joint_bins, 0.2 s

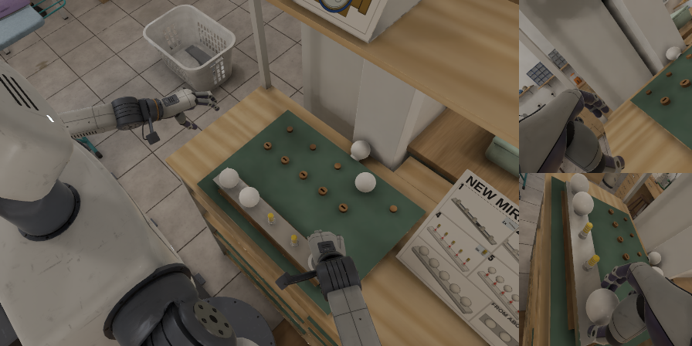R joints 24 61 -63 123 43 -43 7, 373 -163 79, 0 -2 -100, 58 81 -1, 60, tips 15 9 124, 24 84 125, 6 84 125, -10 39 64, -21 38 58. L joints -37 54 7 120 20 -14 29, 437 353 136, 45 -10 -88, -86 20 -47, 71, tips 15 -4 124, 23 -90 125, 6 -90 125, -10 -40 66, -21 -39 60. Torso joints 871. Base. Camera 135 -373 1022, 27 45 -85, 74 -67 -12

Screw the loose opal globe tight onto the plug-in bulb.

173 129 89 110 208 135 28 160 128 128 128 128 128 128 128 128 128 128 128 129 128 128 129 128 128 128 128 128 128 128 190 128 128 128 128 128 128 128 128 128 128 128 128 128 128 128 128 128 128 128
